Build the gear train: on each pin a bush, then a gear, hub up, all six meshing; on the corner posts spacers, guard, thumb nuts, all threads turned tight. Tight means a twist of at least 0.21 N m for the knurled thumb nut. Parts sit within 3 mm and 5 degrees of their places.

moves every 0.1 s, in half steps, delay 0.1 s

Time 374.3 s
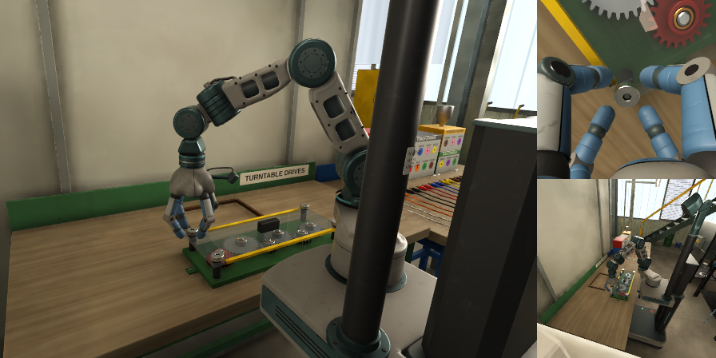C517 R459591435500600500442500419047t500467657i532500657m500533658r468500657e523492435

R500500500500390500500t500504500i495500500m500494500r505500500
R500500500502390501500e504504498
R500500500502390501500r505500500
R500498500500392500500t500501500m500497499r502500499
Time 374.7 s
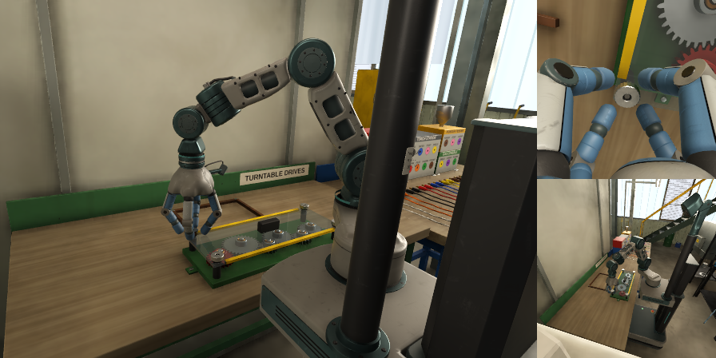C517 R459592435500600500516500401039t500471657i529500657m500528658r471500657e522492435

R500500500500392500500t500505498i491500497m500490496r509500497
R500500500500390500500t500502500i496500499m500495499r504500499
R500500500502414501500t500507498i489500496m500489496r511500496
R500500500502456501500t500510496i485500493m500484493r515500493
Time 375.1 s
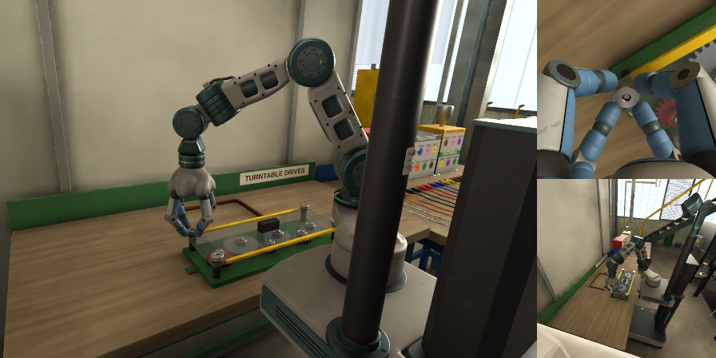C517 R459591435500600499580500440029t500474656i523500656m500522656r477500656e522491435

R500500500500488500500t500499501i505500502m500506502r495500502
Ri507500503m500509503r493500503
Rt500493503i508500503m500510503r491500503
Rt500502502i499500502m500499502r501500502
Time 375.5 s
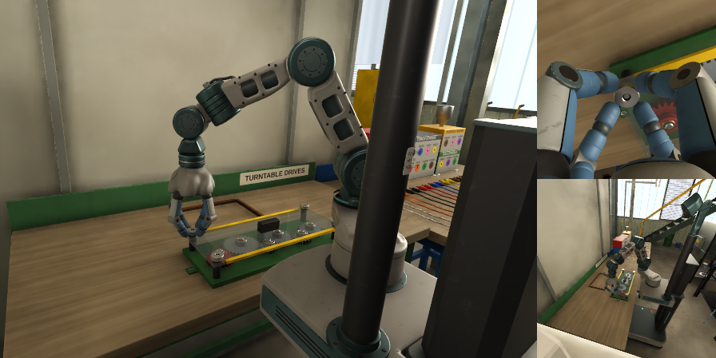C517 R459591435500600500586500449032t500475657i526500657m500526657r475500657e522491435

R500502500t500504500i495500500m500495500r504500500
R500504500500502500500t500506499i493500499m500493499r506500499
R500504500501504498500t500506499i493500499m500493499r507500499
R500502500501512498500t500505500i494500499m500494499
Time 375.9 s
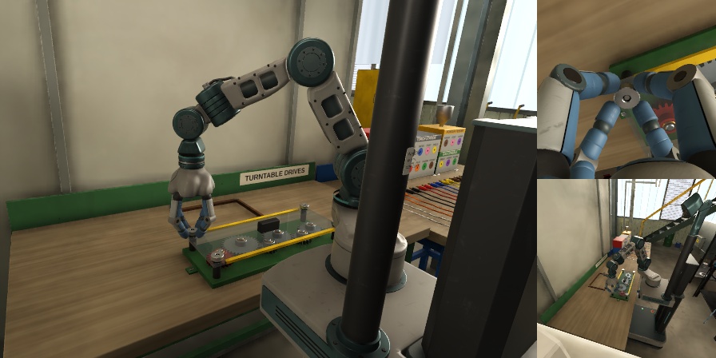C517 R459592435500600500586500448026t500478657i523500658m500523658r477500658e522491435

R500500500500548500500t500499500i498500499m500498499r501500499
R500502500500588500500t500504497i490500495m500490495r509500495
R500502500500610500500t500510494i482500490m500482490r517500491e506506499
R500500500502614501500t500514492i477500487m500477487r523500487
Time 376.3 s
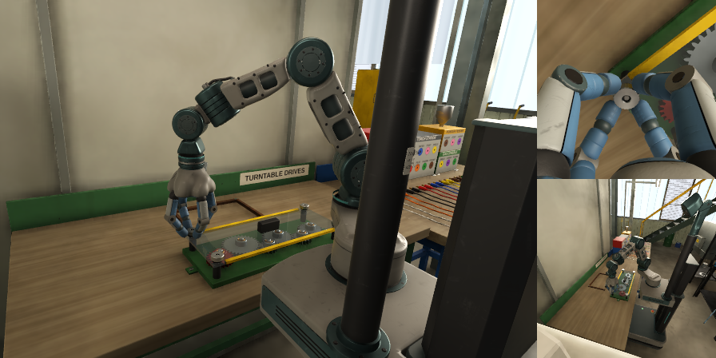C517 R459592435501600500557500418023t500479657i521500658m500521657r478500657e521491435

R500500500502614501500t500513494m500478488r522500489
R500500500500614500500i478500488
R499498502500614500500
R499498502500614500500
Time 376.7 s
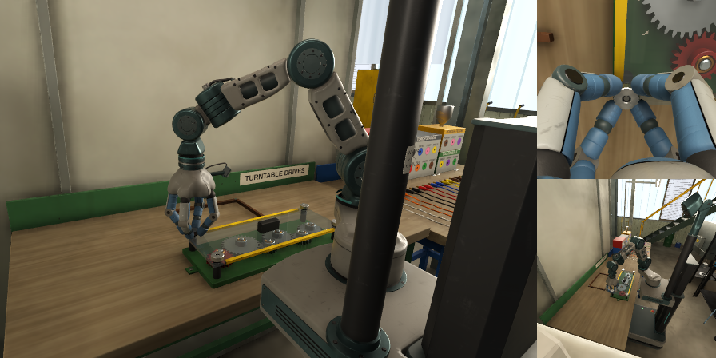C517 R459592435500600500479500402021t500480656i520500657m500520657r479500657e522492435

R499500502500614500500
R499500502500614500500e507504500
R499498502502614501500
R499498502502614501500
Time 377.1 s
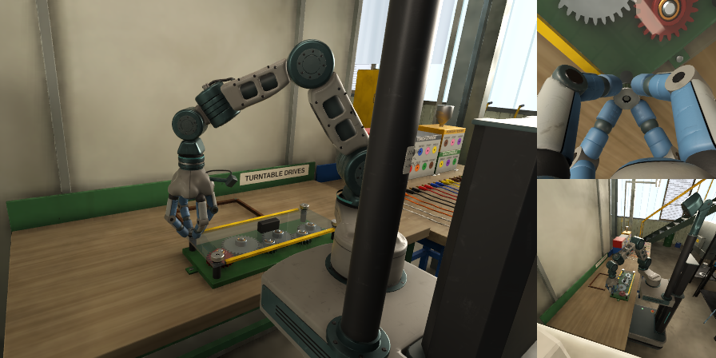C517 R459592435501600500415500448021t500480656i520500657m500520657r479500657e522492435

R499500502500614500500
R499500502499614502500
R499500502500614500500
R499498502500614500500e506508499
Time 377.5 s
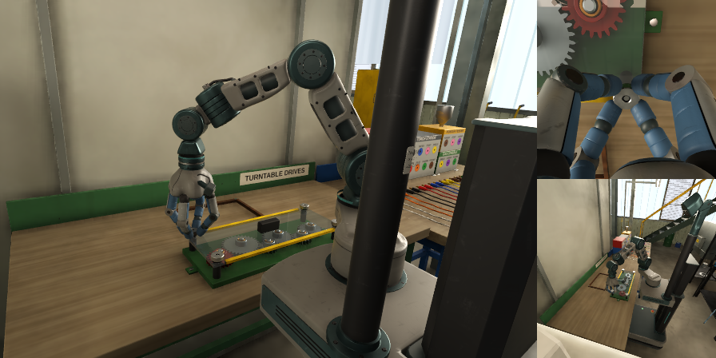C517 R459592435500600500403500526021t500480656i520500657m500520657r479500657e522492435

R499498502500614500500
R500498503502616501500
R499498502500616500500
R499498502500608500500
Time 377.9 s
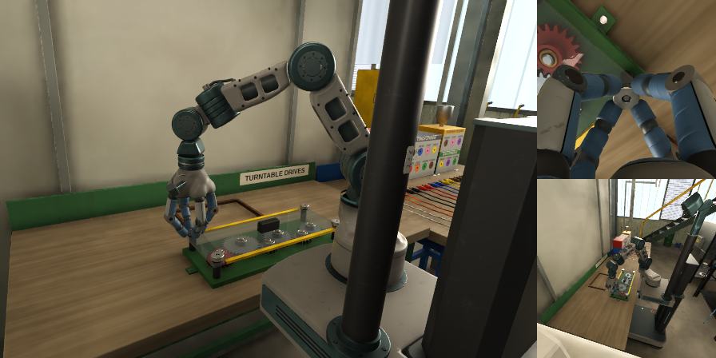C517 R459592435501600500453500588021t500480656i520500657m500520657r479500657e522493435

R500498503499568502500
R502498501500528503500
hold
hold
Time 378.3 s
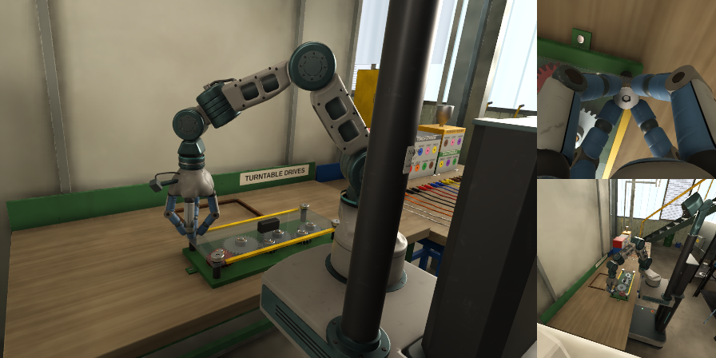C517 R459592435500600500491500600021t500480657i520500657m500520657r480500657e523493435

R499498502500546500500t500516492i475500486m500475486r524500486
R499500502500592500500t500520488i468500480m500469480r531500480
R500500500500614500500t500521487i467499479m500468479r532499479
R502500501500618500500t500522487i469499480e501508498
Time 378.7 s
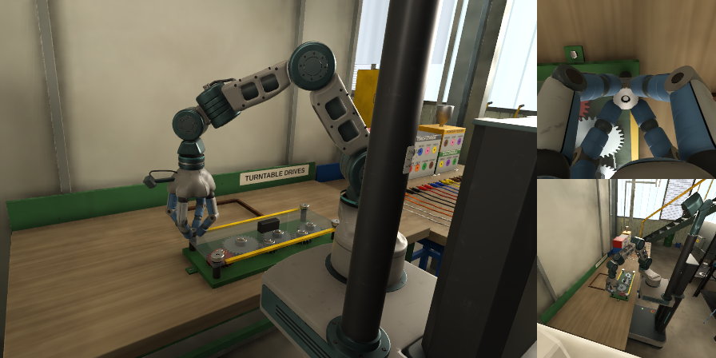C517 R459592435500600500530500595021t500480656i518500657m500520657r479500657e523493435

R502500501500618500500t500521488m500468479
R502500501500610500500i468499479
R502500501500572500500i468499479r533499478
Ri471499480r534499478
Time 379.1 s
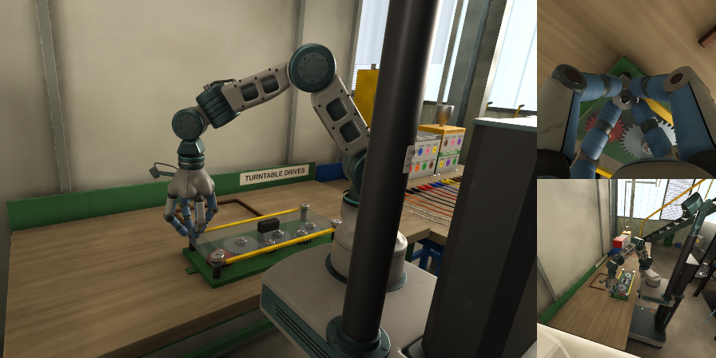C517 R459592436500600500588500548020t500480656i517500656m500519657r478500657e523494435

R501500496500508500500i472499482r535499478
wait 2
Rt500511495i485500492m500483491r519500490
R501500496500500500500t500499500i500500499m500499500r501500500
R502498497t500498500i502500500m500502500r498500500
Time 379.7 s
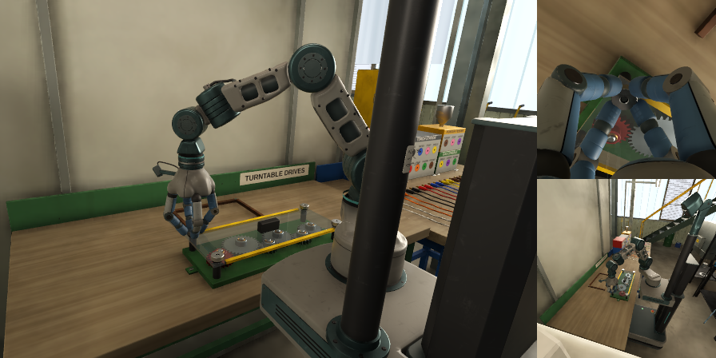C517 R459592436500600500590500543021t500480656i517500656m500520657r477500657e523494435

R502496497500502500500t500496500i504500500m500504500r496500500
R500484497t500491500i511500500m500510499r491500499
R500466497t500497500i505500500m500503500r498500500
R498438499t500487501i515500500m500513500r488500500
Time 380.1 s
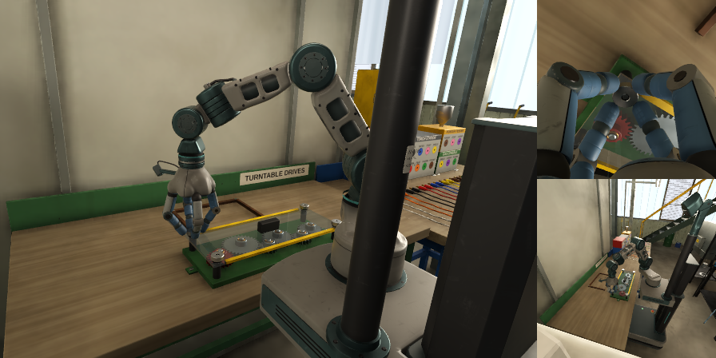C517 R459591435500600500590500543030t500475656i522500657m500524657r473500657e523494435

R497412498t500478501i523500501m500522501r480500500
R485398490t500479501r480500500
R467400477t500487500m500515500
R448420463
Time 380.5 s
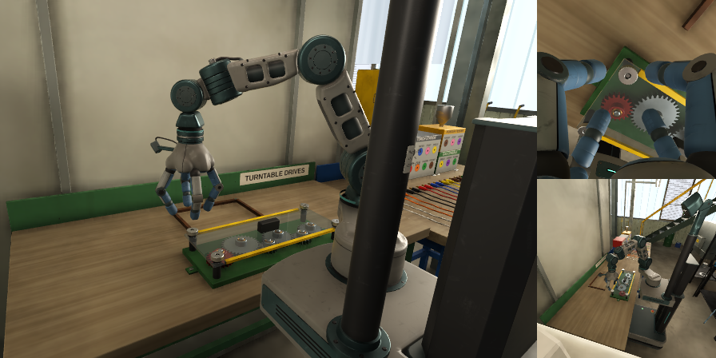C517 R458574435500600500591500542070t500455658i543500658m500543658r456500658e527489435

R436440455
R446462462
R464478475500500500500i501500500
R484488488
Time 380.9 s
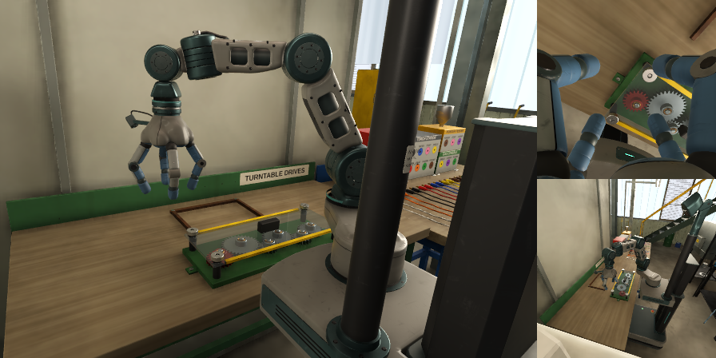C517 R447561427500600500591500542080t500451657i549500658m500549658r451500657e518490433

R495496497
Re500508497
hold
hold
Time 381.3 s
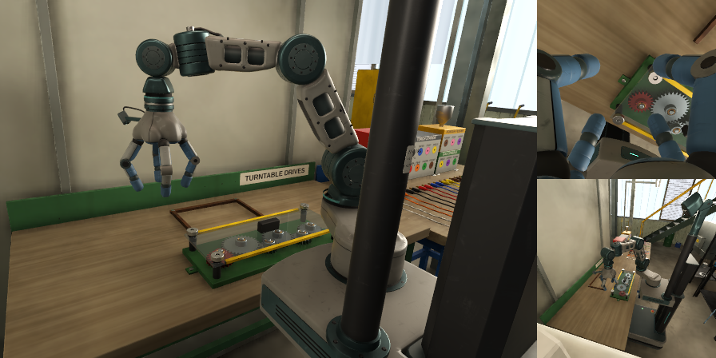C517 R445559425500600500591500542080t500451657i549500658m500549657r451500657e516491432

hold
hold
hold
hold
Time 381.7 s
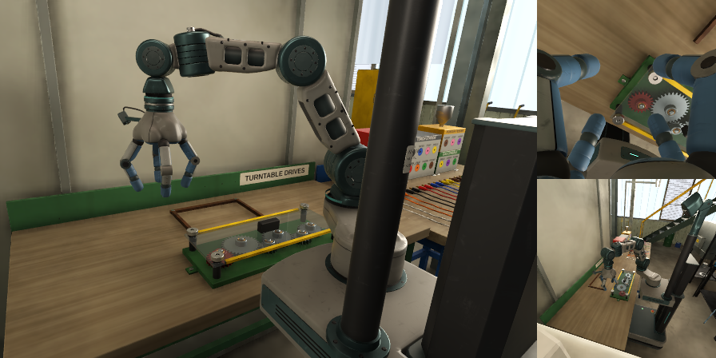C517 R445559425500600500591500542080t500451657i549500658m500549657r451500657e516491432

hold
hold
hold
hold
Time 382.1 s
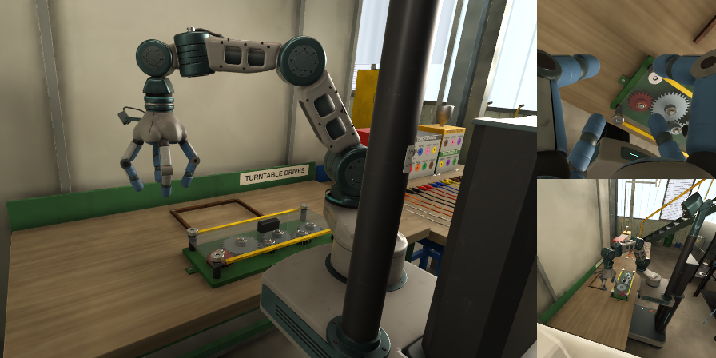C517 R445559425500600500591500542080t500451657i549500658m500549657r451500657e516491432

done
